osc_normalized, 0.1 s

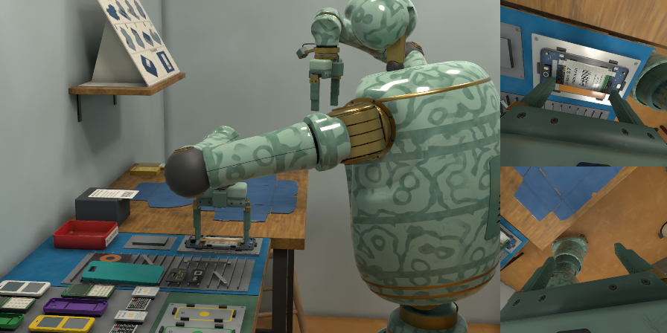R 394 -267 293, 0 0 -100, 0 -100 0, 110. L 443 162 35, 0 0 -100, -90 -44 0, 101. Base. Camera -394 1418 548, 51 -83 -23, -85 -52 1

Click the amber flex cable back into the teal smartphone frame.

[0.000, 0.000, 0.000, 0.000, 0.000, 0.000, -1.00, 0.000, 0.002, -0.005, 0.000, 0.000, 0.000, -0.68, 0.000, 0.000, 0.000]
